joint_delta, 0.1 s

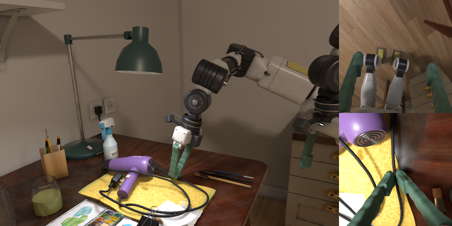R joints -15 146 64 92 -73 8 18, 760 -307 31, 32 -5 -95, -74 -63 -22, 4. L joints 170 0 -86 102 -84 40 -164, 458 -28 115, -9 0 -100, 0 -100 0, 124. Torso joints 122. Camera 946 408 441, -23 -94 -27, -97 25 -4

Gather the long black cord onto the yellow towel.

R495499505500497496498496 L499500499500501499500500
